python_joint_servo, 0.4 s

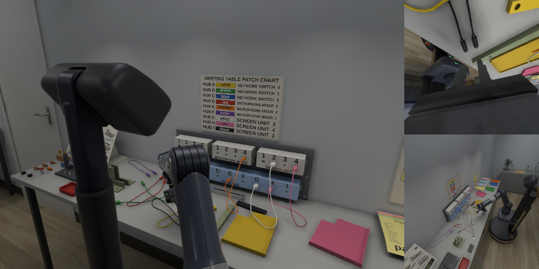R joints -45 40 65 -13 103 156, 392 267 82, -17 -50 -85, 94 -35 1, 28. Torso joints 337. Base. Camera -265 -133 640, 85 44 -29, 46 -89 -1
arm.servo_j([-0.793, 0.699, 1.138, -0.232, 1.806, 2.726])
arm.gripper.move(0.028)
torso.move(0.337)
base.move(0.000, 0.000, 0.000)

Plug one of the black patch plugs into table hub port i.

arm.servo_j([-0.793, 0.709, 1.162, -0.195, 1.782, 2.795])
